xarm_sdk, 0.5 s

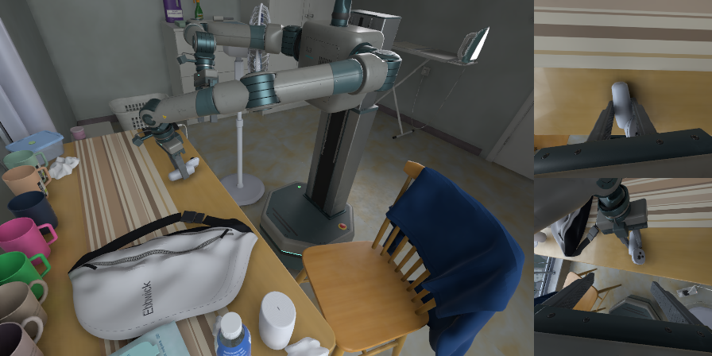R 565 -81 192, 20 38 -90, 2 -92 -39, 128. L 697 -39 17, -20 -2 -98, 17 -99 -1, 37. Camera 885 787 633, -45 -64 -62, -84 54 6
right.set_servo_cartesian([565.3, -80.7, 192.1, -156.8, -10.8, -3.6])
right.set_gripper_position(850)
left.set_servo_cartesian([697.0, -38.7, 17.3, -179.2, 11.8, 10.0])
left.set_gripper_position(244)

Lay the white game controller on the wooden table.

right.set_servo_cartesian([565.5, -80.5, 192.2, -156.8, -10.8, -3.6])
left.set_servo_cartesian([697.6, -38.7, 17.1, -179.1, 11.8, 9.9])
left.set_gripper_position(397)
